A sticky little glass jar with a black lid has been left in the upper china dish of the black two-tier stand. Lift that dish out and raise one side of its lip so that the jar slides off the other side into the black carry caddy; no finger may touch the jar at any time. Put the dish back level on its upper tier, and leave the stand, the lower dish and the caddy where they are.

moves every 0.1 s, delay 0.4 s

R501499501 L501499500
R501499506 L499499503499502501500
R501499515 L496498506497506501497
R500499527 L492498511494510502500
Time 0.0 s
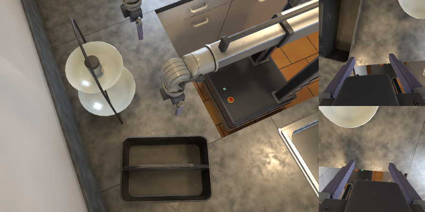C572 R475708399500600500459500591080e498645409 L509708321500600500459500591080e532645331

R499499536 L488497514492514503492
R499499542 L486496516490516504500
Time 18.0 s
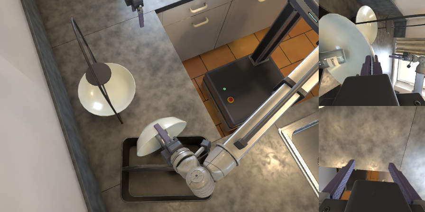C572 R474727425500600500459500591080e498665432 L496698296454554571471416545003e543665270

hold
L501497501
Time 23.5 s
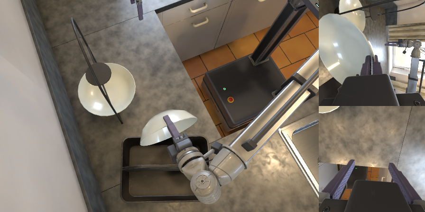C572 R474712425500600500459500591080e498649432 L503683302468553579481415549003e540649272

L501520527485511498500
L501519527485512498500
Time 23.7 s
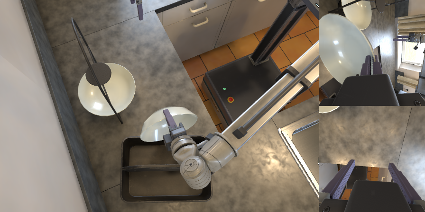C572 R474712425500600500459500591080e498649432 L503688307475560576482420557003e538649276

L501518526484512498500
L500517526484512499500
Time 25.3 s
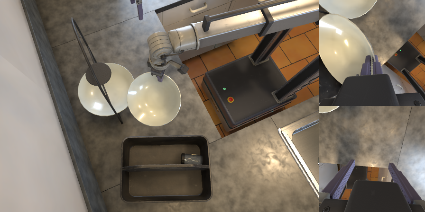C572 R474712425500600500459500591080e498649432 L498712349499600499538501593003e524649359

L485488519487512509500
L482487516488512510500
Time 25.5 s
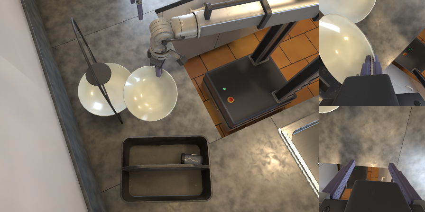C572 R474712426500600500459500591080e498649432 L496712354493599489546513588003e526649368

L479485514489513510500
L473485512490514510500
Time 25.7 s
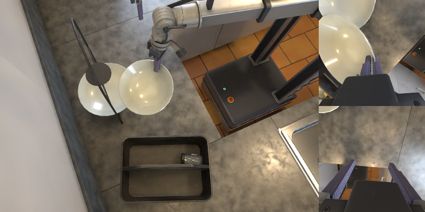C572 R474712426500600500459500591080e498649432 L494711358487597480552524582003e527649376

L468485509491515509500
L461487502493516508500
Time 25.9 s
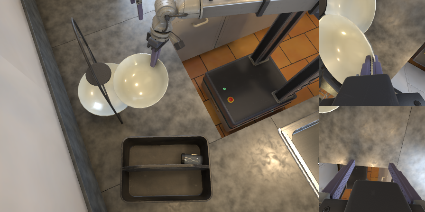C572 R474712426500600500459500591080e498649432 L491709361481595475556532577003e528649380

L456489497495517506500
L457492491497515504500
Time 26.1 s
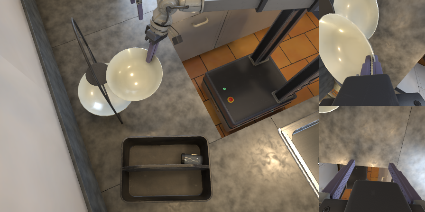C572 R474712426500600500459500591080e498649432 L485706365469590469561544566003e529649387

L462494488498512503500
L472495489499509502500
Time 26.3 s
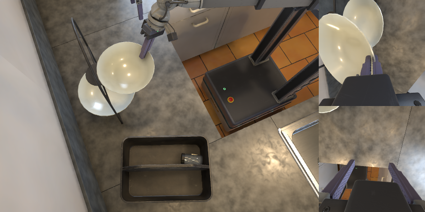C572 R474712426500600500459500591080e498649432 L480704366463587468564549559003e528649388

L482496492500506501500
L493499496501503499500
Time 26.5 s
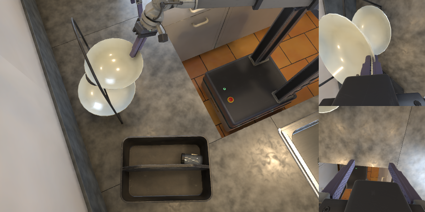C572 R474712426500600500459500591080e498649432 L468702366454584471570555546003e520649384

L500501499501501497500
L503502501501500496500
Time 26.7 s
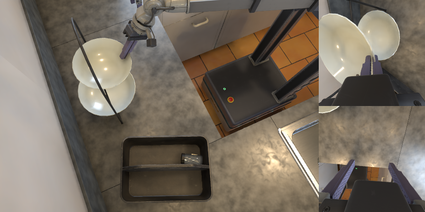C572 R474712426500600500459500591080e498649432 L460702363451583474573556540003e515649381

L504502501501500497500
L503501501501500498500
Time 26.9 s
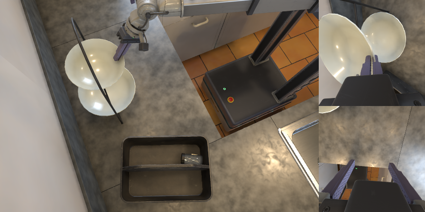C572 R474712426500600500459500591080e498649432 L457702361450584477575555537003e513649378

L503500501501500498500
L502499501
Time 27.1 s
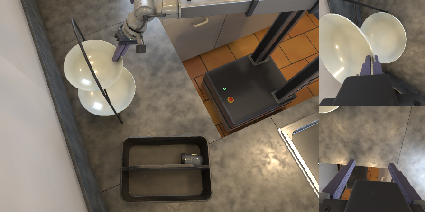C572 R474712426500600500459500591080e498649432 L457703361453585478577552537003e511649378

hold
hold
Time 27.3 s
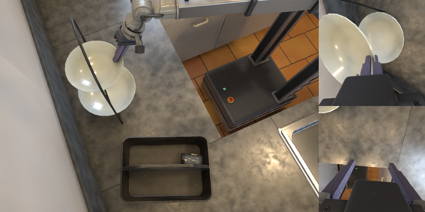C572 R474712426500600500459500591080e498649432 L457704362456587479578549538003e510649377

L502500500501500499533
hold
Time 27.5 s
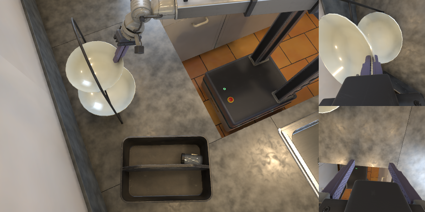C572 R474712426500600500459500591080e498649432 L457705362456588479579548538003e510649378

R501499500
hold
hold
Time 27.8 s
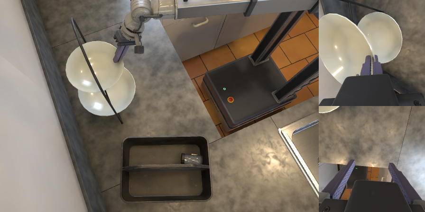C572 R474712426500600500459500591080e498649432 L457705362456588479579548538003e510649378

hold
hold
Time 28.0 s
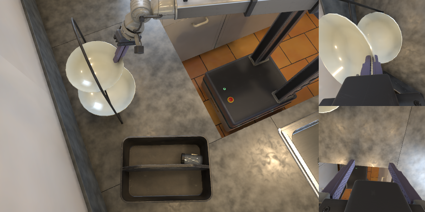C572 R474712426500600500459500591080e498649432 L457705362457588479579548538004e509649377

hold
hold
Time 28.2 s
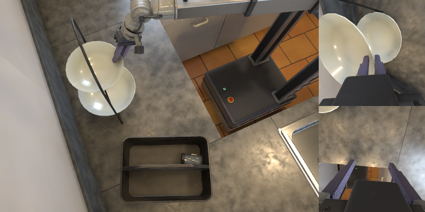C572 R474712426500600500459500591080e498649432 L457705362457588480579547538022e509649377

hold
L501497500499500502500
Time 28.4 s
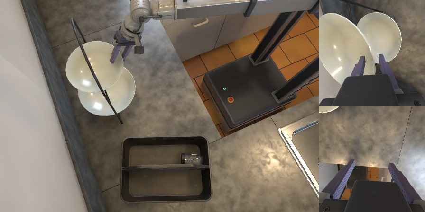C572 R474712426500600500459500591080e498649432 L457705362457588480579547538035e509649377

L501493500497500505500
L503488501496500509500
L506483503494500512500
L513479506493500513530
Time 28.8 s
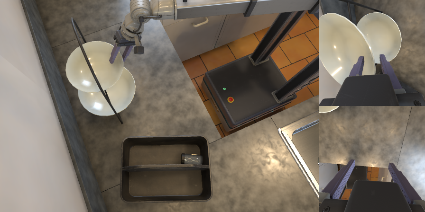C572 R474712426500600500459500591080e498649432 L457705362457588480579547538036e510649377

L522478510493500514500
L531479513495500512540
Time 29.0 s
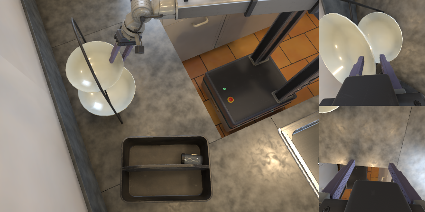C572 R474712426500600500459500591080e498649432 L457704362455587478578550538036e511649378

L536483516496500510540
L538488518497500507538
